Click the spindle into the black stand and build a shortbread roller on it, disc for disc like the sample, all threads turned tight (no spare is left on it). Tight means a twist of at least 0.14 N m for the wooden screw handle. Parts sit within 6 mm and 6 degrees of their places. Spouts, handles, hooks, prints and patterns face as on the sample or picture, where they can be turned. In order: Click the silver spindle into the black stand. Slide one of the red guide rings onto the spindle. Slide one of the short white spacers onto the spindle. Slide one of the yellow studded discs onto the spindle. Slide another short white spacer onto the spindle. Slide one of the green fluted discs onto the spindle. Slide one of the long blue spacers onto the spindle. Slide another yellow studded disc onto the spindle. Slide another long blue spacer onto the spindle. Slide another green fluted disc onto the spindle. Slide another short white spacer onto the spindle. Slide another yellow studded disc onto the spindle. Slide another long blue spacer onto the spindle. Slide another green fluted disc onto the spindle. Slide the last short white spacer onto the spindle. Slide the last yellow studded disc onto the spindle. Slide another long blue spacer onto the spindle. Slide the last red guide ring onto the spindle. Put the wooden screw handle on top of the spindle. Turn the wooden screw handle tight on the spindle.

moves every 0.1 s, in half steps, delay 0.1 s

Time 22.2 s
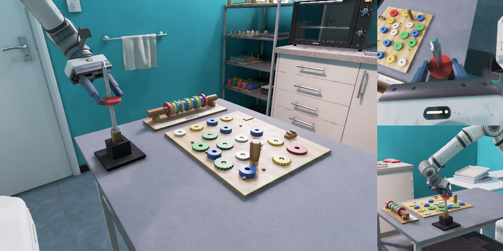C525 R444550405558570459443500418055e415456351

R500582500
R501564499
R500542500
R499526501
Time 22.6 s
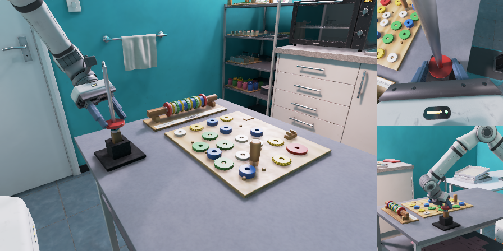C525 R444567405558570459443500418055e415463359

R500514500
R500508500
R500508500
hold
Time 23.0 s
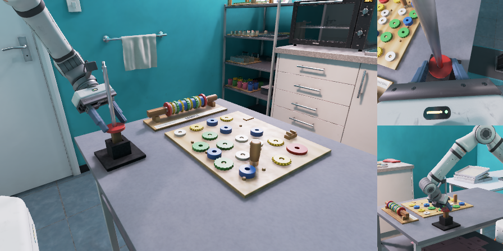C525 R444568405559570459443501418055e415464360

hold
R500504500
R500500500500500503510
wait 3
R499496501
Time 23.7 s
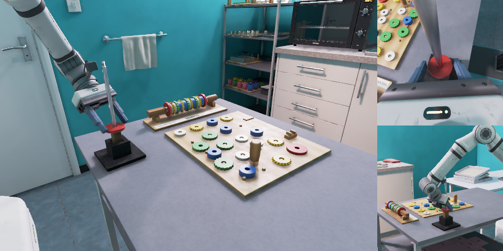C525 R444569405558571459443500418065e415464360

R490480508
R480460517500500500486
R472442528
R478436539
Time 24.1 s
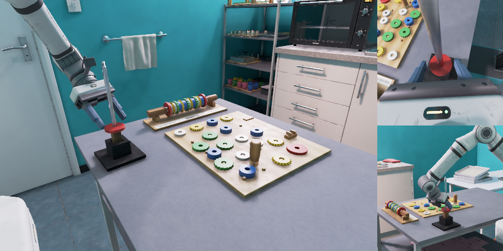C525 R442565406558571460443500418065e414463359

R510450555
R543474566
R573500568500502500500
R588514566
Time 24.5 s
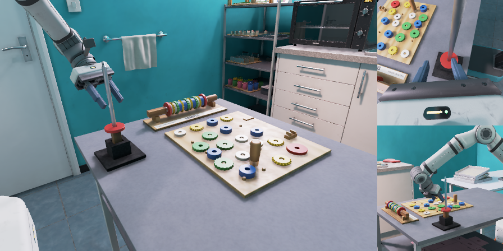C525 R443555417558571459442500418051e415465361

R598522553
R604526540
R609528525501502499500
R611530514
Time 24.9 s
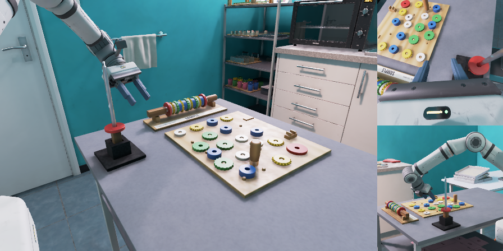C525 R462558429557571459442500419051e424475370

R612530504
R610528494500500500500
R611526487
R611528481
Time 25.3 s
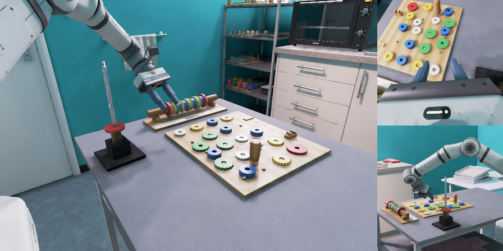C525 R485564431557571458440500420051e436483373

R609528477501502499500
R606526475
R606526472
R607526467500500500500
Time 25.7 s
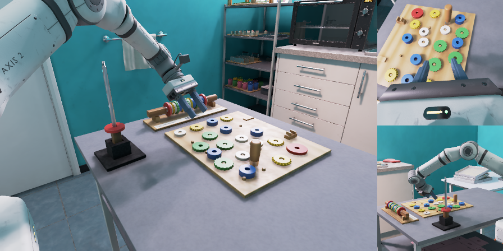C525 R508570427556571457439500421051e448488372

R606526466
R606524466499502499500
R603526466
R598524469
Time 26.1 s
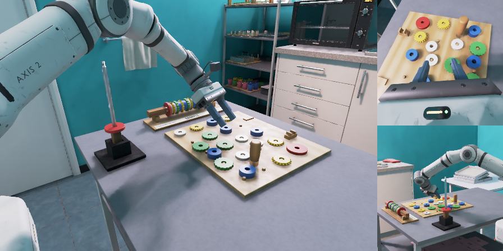C525 R530576420556571457439500421051e460494371

R575518476
R549510485
R522504493
hold
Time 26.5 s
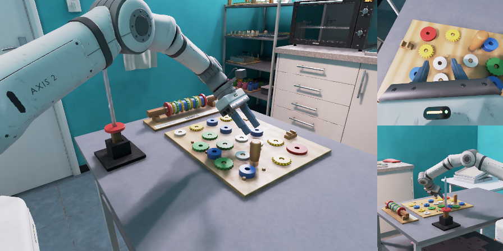C525 R546580416555571456438500421051e469501369

hold
hold
hold
R505512494
R512526489
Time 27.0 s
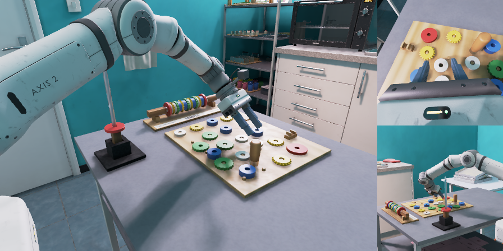C525 R547580415556571456438500421051e470501369

R514538488
R508538494
R503530497
R501520499500500500460
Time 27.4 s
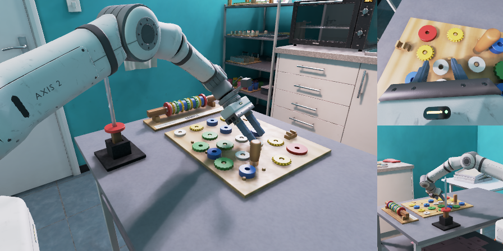C525 R549587414556571456438500421051e471504369

R501508499500500500460
R501504499500500500460
R501500499501500499460
R500500497501500501490
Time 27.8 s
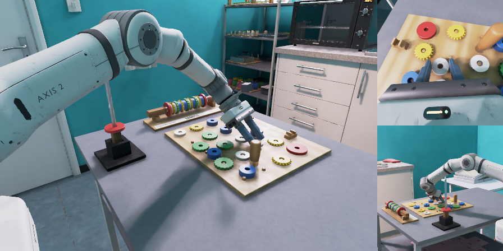C525 R550589413556571456438500421040e472506369

R499500499501500501490
R500500500500500500490
hold
hold
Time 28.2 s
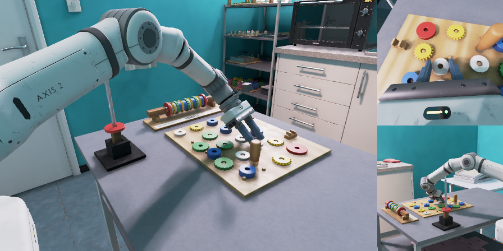C525 R550589413556571456438500421040e472506369

hold
R499478499
R493452499
R474424499
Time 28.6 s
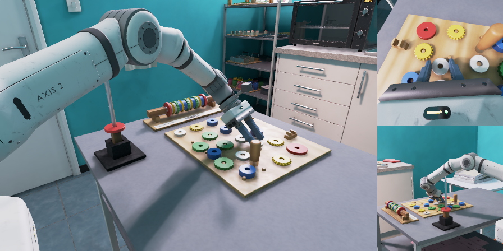C525 R550588413556571456439500421040e472505369

R452414497
R433412496
R422418494
R416426494499498501500
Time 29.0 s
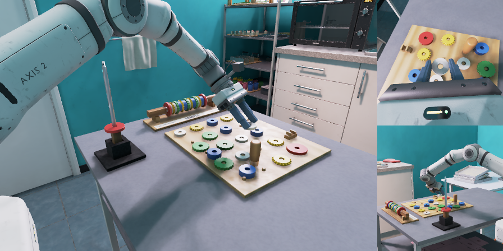C525 R541572413556571457439500421040e465490366

R413428495
R413430495
R413432495500500500500
R413434495
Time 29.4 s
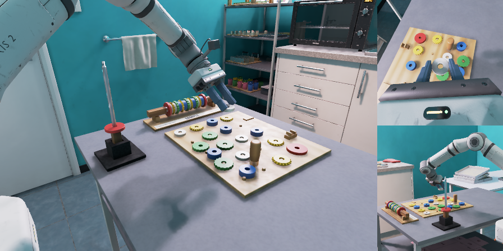C525 R523557411556571457440500420040e454474361

R412432493
R412432493
R412432493500498500500
R411434495
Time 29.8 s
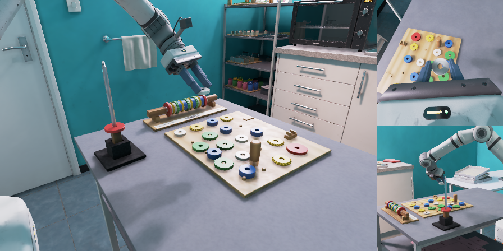C525 R505543410557571458440500420040e443463354

R411434495
R411438495499500501500
R408442495
R403448494
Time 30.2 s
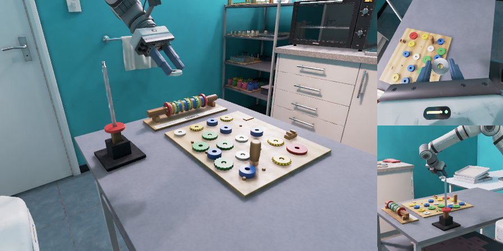C525 R487529408557571459441500419040e433455348

R401452494500498500500
R398462494
R396472493
R395486494499500501500
